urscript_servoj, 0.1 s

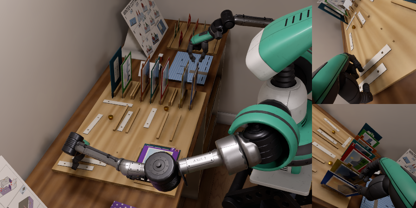R joints 76 94 -57 125 83 -63 24, 454 -333 1035, 3 1 -100, 98 18 3, 15, tips 15 32 125, 24 62 126, 6 62 125, -10 40 66, -22 39 59. L joints 73 35 -60 46 98 -62 -86, 680 271 845, 29 8 -95, -23 97 1, 19, tips 17 -24 106, 17 -70 108, 7 -44 74, -10 -40 66, -21 -39 60. Torso joints 239. Base. Camera -58 1115 1923, 35 -72 -60, -90 -44 0
servoj([1.3295, 1.6374, -0.9868, 2.1773, 1.4529, -1.1048, 0.4208]) # right
rq_move(216) # right
set_thumb([0.015, 0.032, 0.125]) # right
set_index([0.024, 0.062, 0.126]) # right
set_middle([0.006, 0.062, 0.125]) # right
set_ring([-0.010, 0.040, 0.066]) # right
set_little([-0.022, 0.039, 0.059]) # right
servoj([1.2757, 0.6122, -1.0400, 0.7960, 1.7129, -1.0879, -1.5008]) # left
rq_move(206) # left
set_thumb([0.017, -0.024, 0.106]) # left
set_index([0.017, -0.070, 0.108]) # left
set_middle([0.007, -0.044, 0.074]) # left
set_ring([-0.010, -0.040, 0.066]) # left
set_little([-0.021, -0.039, 0.060]) # left
set_torso([0.239])
set_base([0.000, 0.000, 0.0000])

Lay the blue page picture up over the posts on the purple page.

servoj([1.3000, 1.6483, -1.0110, 2.1953, 1.4117, -1.0591, 0.4380]) # right
set_index([0.024, 0.062, 0.125]) # right
set_middle([0.006, 0.061, 0.125]) # right
set_ring([-0.010, 0.040, 0.065]) # right
set_little([-0.021, 0.039, 0.060]) # right
servoj([1.2628, 0.5884, -1.0333, 0.7518, 1.7148, -1.0763, -1.5364]) # left
rq_move(205) # left
set_thumb([0.017, -0.024, 0.107]) # left
set_ring([-0.010, -0.041, 0.066]) # left
set_base([0.000, 0.000, 0.0002])
